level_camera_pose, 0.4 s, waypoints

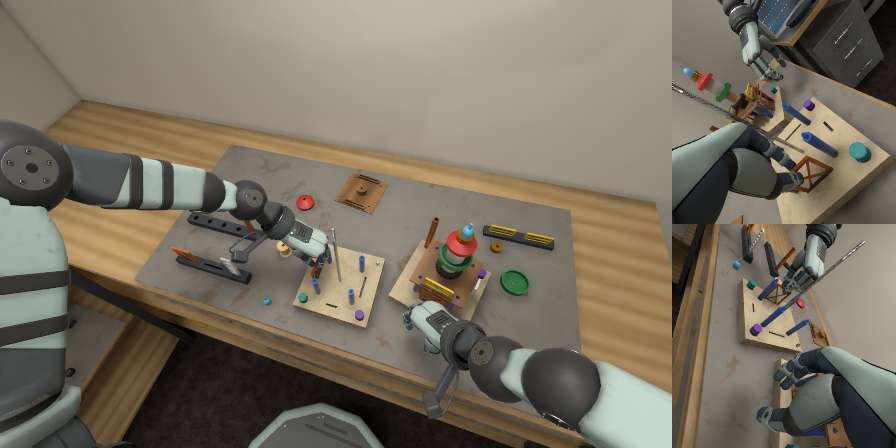R 109 582 143, 0 100 0, -44 0 90, 32, tips 13 17 105, 20 62 105, 5 62 105, -8 34 55. L -83 585 291, 5 100 -1, -96 5 26, 0, tips 12 -31 105, 14 -46 105, 6 -38 55, -8 -35 48. Base. Camera 675, -6 83 55, 100 7 0
R527646286500600500456500590032t500500500i500500500m500500500r500500500 L479646323505600499404505526000t500500500i500500500m500500500r500500500 B500500500

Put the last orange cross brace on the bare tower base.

Ri500499500 L479646323505600499404505526010t500509500i499490500m500501504r500501504
